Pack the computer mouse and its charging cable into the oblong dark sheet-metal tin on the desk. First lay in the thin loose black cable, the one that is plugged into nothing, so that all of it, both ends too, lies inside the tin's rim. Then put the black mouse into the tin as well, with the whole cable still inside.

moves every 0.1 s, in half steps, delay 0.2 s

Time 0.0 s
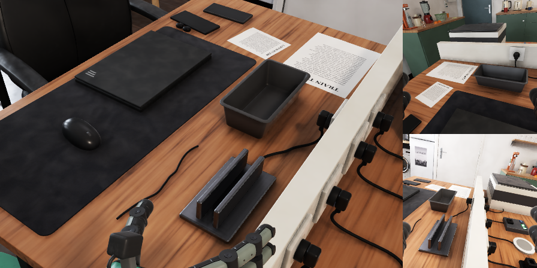C540 R508600328549513586586477454126t500425646i512574647m488574647e427555289 L460599523597522487484516403126t500575645i512426647m488426647e360530528

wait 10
R498506510494502503500t500506500i500494500m500494500
R494512523489506506500t500512500i500489500m500489500
R490522541480510508500t500511500i500489500m500489500
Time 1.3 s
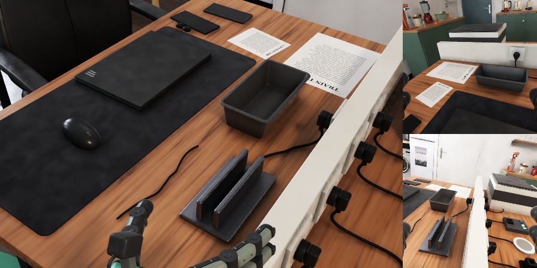C540 R508601328549514586586477454126t500425646i512573647m488573647e426554290 L460599523597522487484516403126t500575645i512426647m488426647e360530528

R489532552473514512500t500509499i500490499m500490499
R486534561469514514500t500507500i500489500m500489500
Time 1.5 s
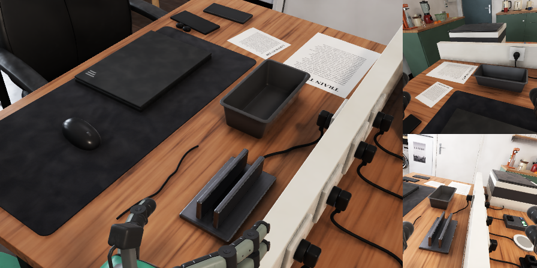C540 R507603331551519584585477453114t500434646i512565647m488565647e424550293 L460599523597522487484516403126t500575645i512426647m488426647e360530528

R485536562469514514500t500506500i500489500m500489500
R484534561467516515500t500506500i500488500m500488500
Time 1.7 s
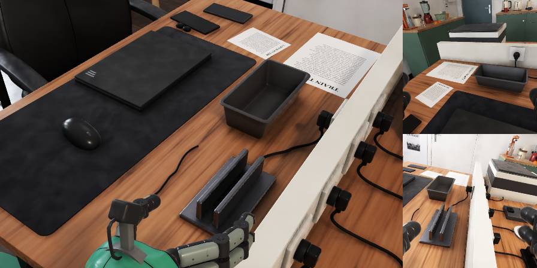C540 R506607338554530579584476451103t500439646i512559647m488559647e420545298 L460599523597522487484516403126t500575645i512426647m488426647e360530528

R485534559467516515500t500506499i500489498m500489498
R486534558467514515500t500507500i500489494m500489494
